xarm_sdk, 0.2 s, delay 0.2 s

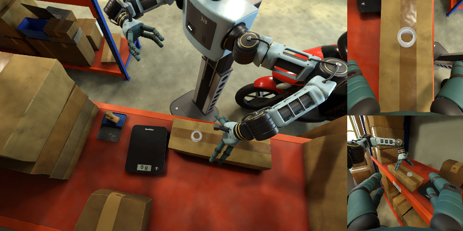R 385 28 287, -11 98 -18, 99 12 5, 95, tips 19 -55 131, 19 56 132, -19 56 132, -19 -56 132. L 340 435 113, 27 -28 -92, -71 -70 1, 112, tips 19 93 114, 19 -93 114, -19 -92 115, -19 94 113. Camera 581 489 771, -22 -33 -92, -83 56 0
right.set_servo_cartesian([385.2, 27.9, 287.3, 164.1, -79.0, 112.7])
right.set_gripper_position(722)
right.move_thumb(18.6, -55.1, 131.4)
right.move_index(18.6, 56.0, 131.5)
right.move_middle(-18.6, 56.0, 131.5)
right.move_ring(-18.6, -56.0, 131.5)
left.set_servo_cartesian([340.1, 435.3, 113.2, 179.5, -22.7, -45.0])
left.set_gripper_position(850)
left.move_thumb(18.5, 92.6, 114.2)
left.move_index(18.6, -93.4, 114.0)
left.move_middle(-18.6, -92.3, 114.5)
left.move_ring(-18.6, 93.6, 113.4)

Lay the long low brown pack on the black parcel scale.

right.set_servo_cartesian([340.9, 122.6, 225.0, 155.1, -77.3, 121.3])
right.set_gripper_position(632)
right.move_thumb(18.6, -48.7, 131.4)
right.move_index(18.6, 49.7, 131.5)
right.move_middle(-18.6, 49.7, 131.5)
right.move_ring(-18.6, -49.7, 131.5)
left.set_servo_cartesian([341.7, 459.9, 128.8, 168.2, -23.9, -45.4])
left.move_thumb(18.5, 94.2, 112.8)
left.move_index(18.6, -93.8, 113.5)
left.move_middle(-18.6, -94.5, 112.4)
left.move_ring(-18.6, 94.4, 112.6)
